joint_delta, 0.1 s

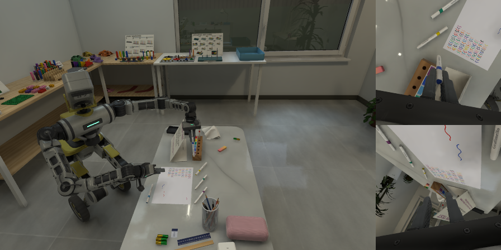R joints 52 12 -56 79 82 -51 97, 508 124 111, 14 86 -49, -77 -22 -60, 28. L joints 81 62 -69 77 88 -91 -27, 516 406 176, 16 -13 -98, -66 -75 -1, 10. Torso joints 38. Base. Camera 1241 -480 919, -57 66 -49, 77 63 -4

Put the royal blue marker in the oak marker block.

R499500500499500501498500 L547487450401465434511490 T501 B500500500
